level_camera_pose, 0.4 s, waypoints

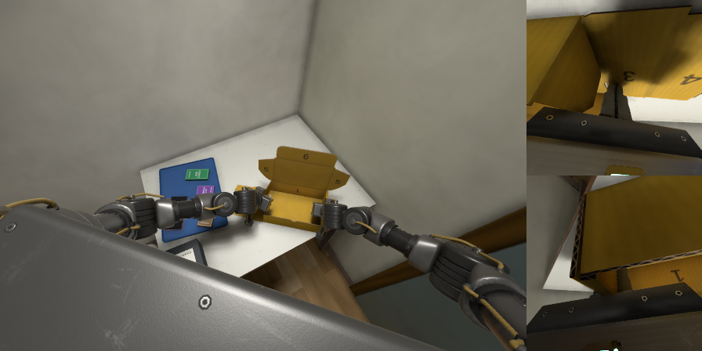R 242 805 387, 11 84 53, -98 0 20, 10. L 6 806 438, 31 80 51, -86 1 50, 2. Base. Head 18 56. Camera 827, 0 83 56, 100 0 0
R560701347511584553402500520010 L501701360531580551414501550002 B500500500 E500500

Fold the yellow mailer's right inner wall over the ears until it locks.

R560705346512580559402500519025 L501703360531579553414499551000 E499500
